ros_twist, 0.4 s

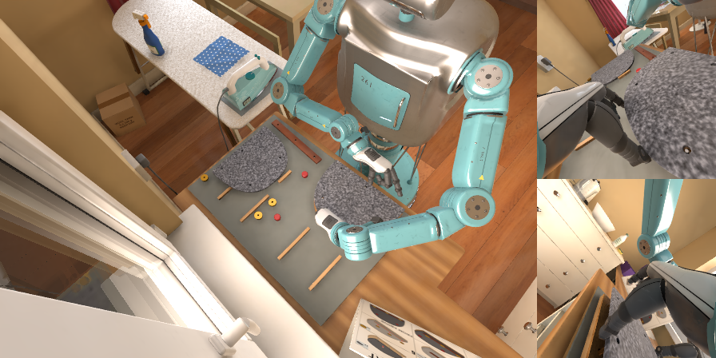R 328 185 87, 22 50 -84, -2 86 51, 68, tips 21 -8 123, 15 105 124, 6 44 75. L 520 137 54, -17 -6 -98, -3 100 -6, 64, tips 15 9 122, 15 -95 126, 6 -44 75. Base. Camera 816 344 1043, -25 -41 -88, -71 69 -12

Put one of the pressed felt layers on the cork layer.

right_twist: {linear: {x: -0.003, y: -0.001, z: -0.033}, angular: {x: 0.00, y: 0.00, z: 0.00}}
right_gripper: {position: 0.067}
right_thumb: {thumb_x: 0.000, thumb_y: 0.000, thumb_z: 0.000}
right_index: {index_x: 0.000, index_y: 0.000, index_z: 0.000}
right_middle: {middle_x: 0.000, middle_y: 0.000, middle_z: 0.000}
left_twist: {linear: {x: 0.003, y: 0.000, z: -0.033}, angular: {x: 0.00, y: 0.00, z: 0.00}}
left_gripper: {position: 0.060}
left_thumb: {thumb_x: 0.000, thumb_y: 0.000, thumb_z: 0.000}
left_index: {index_x: 0.002, index_y: -0.002, index_z: -0.001}
left_middle: {middle_x: 0.000, middle_y: 0.000, middle_z: 0.000}
cmd_vel: {linear: {x: 0.000, y: 0.000}, angular: {z: 0.000}}
